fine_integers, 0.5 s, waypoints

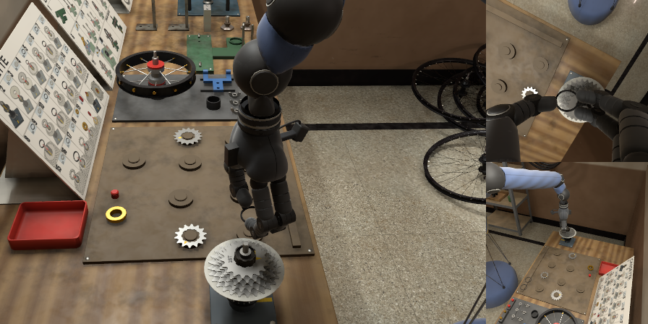R 691 -474 156, -1 0 -100, 31 95 0, 28, tips 0 -27 158, 15 23 160, -15 23 160. Base. Camera 1137 -88 728, -58 -54 -62, -70 71 4
69096,-47436,15552,-4981,-30932,-21,2781,0,-2708,15828,1517,2344,15981,-1517,2303,15983,0,0,0

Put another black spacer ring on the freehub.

73399,-44745,13543,-8143,-30321,-43,2391,0,-2491,15738,1517,2188,15894,-1517,2135,15919,-5,-5,-2
